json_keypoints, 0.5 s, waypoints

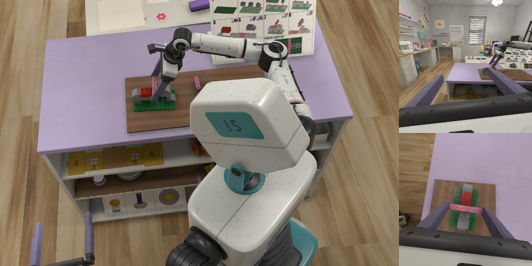R 620 -226 900, 32 30 -90, 68 -74 0, 95. L 395 355 1065, 74 -67 -10, -65 -74 16, 128. Base. Camera -164 439 2182, 35 -40 -85, -77 -64 -1
{"right": {"points": [582.0, -261.7, 1008.2, 581.5, -183.8, 900.4, 659.2, -268.0, 900.1]}, "left": {"points": [306.6, 435.0, 1076.3, 346.9, 299.9, 1076.8, 443.3, 409.6, 1052.9]}, "base": [0.0, 0.0, 0.000]}

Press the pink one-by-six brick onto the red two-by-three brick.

{"right": {"points": [582.1, -261.9, 995.1, 584.8, -187.4, 887.5, 655.9, -264.1, 887.0]}}
